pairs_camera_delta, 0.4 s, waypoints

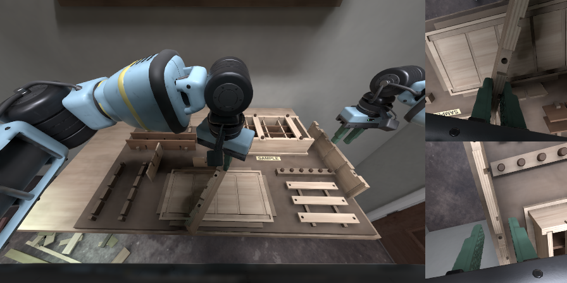R 461 -6 507, -1 70 71, -100 -2 1, 34. L 26 59 370, 1 69 72, -89 -32 32, 12. Base. Head 0 45. Camera 1367, 0 -71 -71

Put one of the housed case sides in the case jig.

R: position x=+0 y=-1 z=-1 rotation rx=+0.1 ry=+0.0 rz=+0.0 | L: position x=-7 y=+22 z=-28 rotation rx=-0.1 ry=+20.8 rz=+20.7 grip=-12 | base forward=+0 left=+0 turn_left=+0.0 | head pan=+0.2 tilt=-0.1
